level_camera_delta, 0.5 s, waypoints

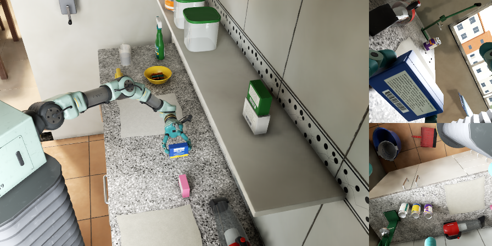R -476 572 407, 0 100 0, 53 0 85, 142, tips 0 -82 147, 71 41 147, -71 41 147. L 0 1022 1048, 23 2 -97, 1 -100 -2, 103, tips 0 71 147, 46 -26 147, -47 -27 146. Camera 2069, 2 65 76, 100 -3 0

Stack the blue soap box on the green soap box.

R500497500500500500500 L493496304495432497485t500500500i487502499m512503499
